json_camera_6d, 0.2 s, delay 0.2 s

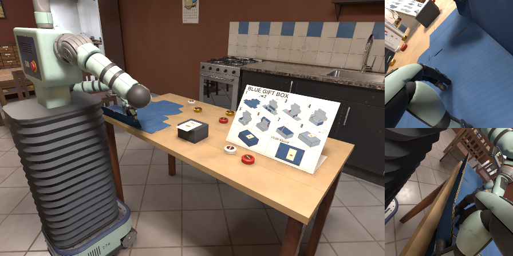R -336 -42 1308, 0 91 41, -66 -31 68, 28, tips 13 11 90, 13 68 91, 5 36 63. L -408 -97 1514, 0 91 41, -90 -18 40, 68, tips 12 2 104, 18 -80 105, 3 -78 104. Base. Camera 545, 1 -91 -41
{"right": {"position": [-0.336, -0.042, 1.308], "rotation": [-0.749, 0.274, -0.604, -0.663, -0.310, 0.681], "gripper": 0.028, "thumb": [0.013, 0.011, 0.090], "index": [0.013, 0.068, 0.091], "middle": [0.005, 0.036, 0.063]}, "left": {"position": [-0.408, -0.097, 1.514], "rotation": [-0.441, 0.369, -0.818, -0.897, -0.177, 0.405], "gripper": 0.068, "thumb": [0.012, 0.002, 0.104], "index": [0.018, -0.080, 0.105], "middle": [0.003, -0.078, 0.104]}, "base": [0.000, 0.000, 0.000]}

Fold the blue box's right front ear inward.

{"right": {"position": [-0.330, -0.057, 1.322], "rotation": [-0.544, 0.343, -0.766, -0.839, -0.233, 0.492], "gripper": 0.028, "thumb": [0.013, 0.011, 0.090], "index": [0.013, 0.068, 0.091], "middle": [0.005, 0.036, 0.063]}, "left": {"position": [-0.410, -0.089, 1.518], "rotation": [-0.441, 0.363, -0.820, -0.897, -0.171, 0.407], "gripper": 0.068, "thumb": [0.013, 0.001, 0.105], "index": [0.018, -0.080, 0.105], "middle": [0.003, -0.080, 0.105]}, "base": [0.000, 0.000, 0.000]}
